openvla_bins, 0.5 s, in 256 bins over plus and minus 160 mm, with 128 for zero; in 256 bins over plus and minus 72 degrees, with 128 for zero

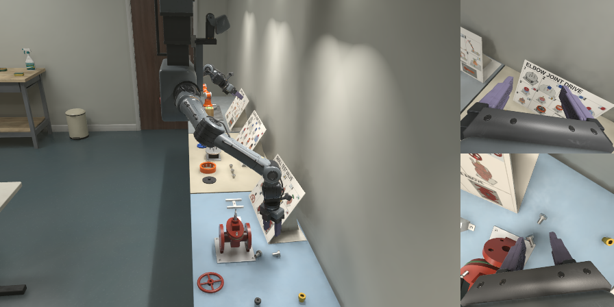R 179 325 1482, 7 87 48, 69 31 -65, 49. L 52 -407 2438, 67 46 59, 45 38 -81, 94. Base. Camera 1856, 3 -91 -42

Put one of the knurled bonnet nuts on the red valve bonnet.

102 160 145 122 101 144 133 128 128 128 128 128 128 255 128 128 128
